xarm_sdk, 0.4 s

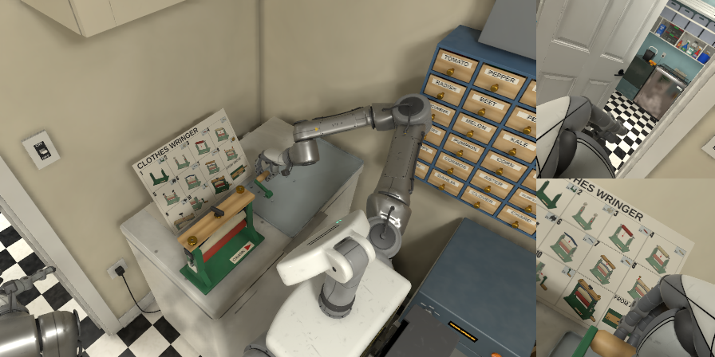R 590 -332 139, 20 14 -97, 98 5 21, 17, tips 16 33 134, 25 67 135, 6 66 135, -11 46 60. L 606 420 376, 62 -65 -44, -69 -72 7, 104, tips 9 10 133, 25 -112 135, 6 -113 135, -11 -113 131. Base. Camera -74 335 1124, 47 -49 -73, -71 -70 1
right.set_servo_cartesian([590.1, -331.8, 139.0, 167.8, -7.2, 94.4])
right.set_gripper_position(143)
right.move_thumb(15.7, 32.7, 133.7)
right.move_index(24.7, 66.6, 135.4)
right.move_middle(6.2, 66.1, 134.6)
right.move_ring(-10.8, 46.2, 60.3)
left.set_servo_cartesian([605.7, 419.8, 376.5, 171.0, -63.5, -36.0])
left.set_gripper_position(850)
left.move_thumb(8.8, 9.9, 133.1)
left.move_index(24.9, -112.4, 134.9)
left.move_middle(6.5, -112.6, 135.3)
left.move_ring(-11.4, -113.2, 131.3)
base.move(0.0, 0.0, 0.0)

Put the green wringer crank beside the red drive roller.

right.set_servo_cartesian([587.7, -278.7, 130.1, 167.7, -7.6, 94.9])
right.set_gripper_position(22)
right.move_thumb(17.1, 65.7, 119.7)
right.move_index(22.7, 49.2, 129.0)
right.move_middle(5.4, 50.7, 127.7)
right.move_ring(-10.8, 46.0, 60.6)
left.set_servo_cartesian([605.6, 420.9, 376.1, 171.0, -63.6, -36.0])
left.move_middle(6.5, -112.5, 135.3)
base.move(-0.1, 0.0, 0.0)
